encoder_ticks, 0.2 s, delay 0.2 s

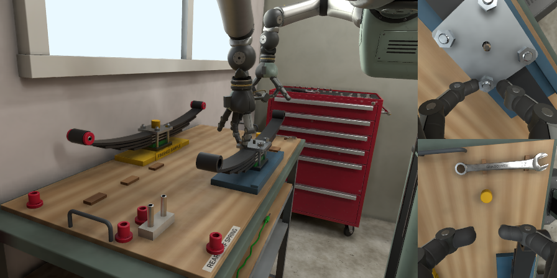R joints 117 54 -126 119 -71 7 -29, 456 -299 188, 0 -1 -100, -100 0 0, 23, tips 0 -21 128, 23 98 133, 0 20 131, -23 102 129. L joints 93 37 -108 120 -71 -3 129, 408 134 114, -5 -6 -100, -73 68 -1, 19, tips 0 20 146, 23 -100 131, 0 -17 147, -23 -102 129. Torso joints 806. Base. Camera 150 967 343, 39 -89 -26, -91 -41 5
3379,2664,618,3397,1235,2130,1715,23,0,-21,128,23,98,133,0,20,131,-23,102,129,3101,2466,815,3416,1239,2010,3514,19,0,20,146,23,-100,131,0,-17,147,-23,-102,129,806,0,0,2048

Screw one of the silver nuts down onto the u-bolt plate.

3380,2667,618,3399,1234,2130,1714,23,0,-22,129,23,102,129,0,20,131,-23,102,130,3088,2463,831,3416,1228,2007,3663,3,0,13,143,23,-96,135,0,-10,145,-23,-97,134,806,0,0,2048
